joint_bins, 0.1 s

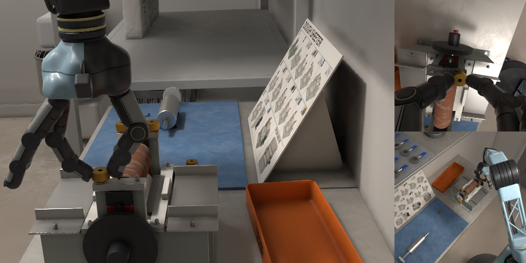R joints 11 42 -31 93 27 52 115, 663 -388 196, 1 1 -100, -98 -20 -1, 17, tips 0 -22 175, 30 110 168, 0 18 177, -30 109 169. Torso joints 541. Camera 892 -1083 503, -12 93 -35, 99 12 -4

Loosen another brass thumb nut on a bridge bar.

134 126 136 128 121 127 97 4 128 128 128 128 126 129 128 128 128 128 126 129 128
